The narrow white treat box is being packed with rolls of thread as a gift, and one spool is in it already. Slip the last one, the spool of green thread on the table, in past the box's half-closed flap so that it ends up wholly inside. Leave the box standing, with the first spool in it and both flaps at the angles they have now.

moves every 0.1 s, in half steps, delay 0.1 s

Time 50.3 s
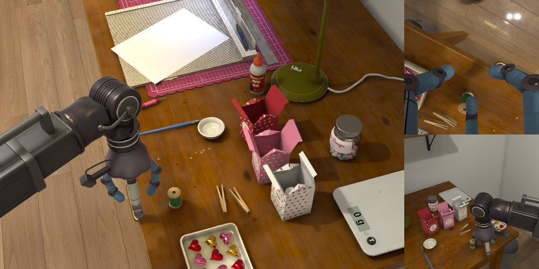C549 R458733411503599486481515597053t500465647i530517647m470517647e438672402

R534502528515544499500
R540502526513546500500
R543500523511546500500
R544500520508546499500
R544500516507546497500
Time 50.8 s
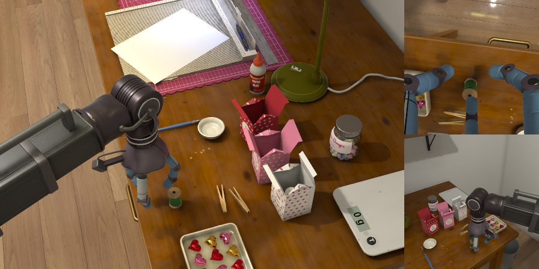C549 R465733417499600496515504599053t500465647i530517647m470517647e447672403

R541500512506544498500
R535500508504538499500
R529500504502530499500
R522500501502520499500
R513500500500512500500
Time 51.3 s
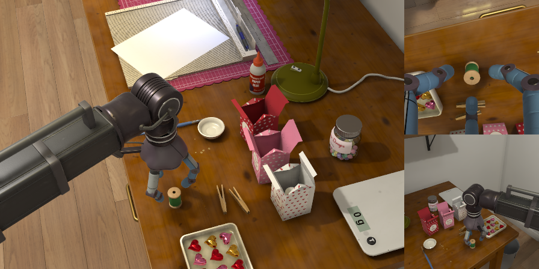C549 R474734420500600500545500590053t500465647i530517647m470517647e455672404

R506500500500506500500
hold
hold
hold
R500504500
R500516500e500518500
